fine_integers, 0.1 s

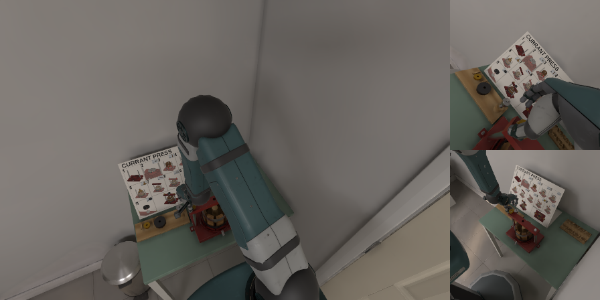R 504 115 205, 0 0 -100, 98 22 0, 51, tips 17 12 125, 24 78 126, 6 78 125. Base. Camera 13 143 1014, 64 -26 -72, -38 -93 0
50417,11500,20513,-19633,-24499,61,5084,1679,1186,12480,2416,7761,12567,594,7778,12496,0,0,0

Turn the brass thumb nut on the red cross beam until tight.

52297,11610,20503,-19740,-24413,63,4356,1779,1986,12380,2411,7757,12570,592,7775,12498,24,0,2
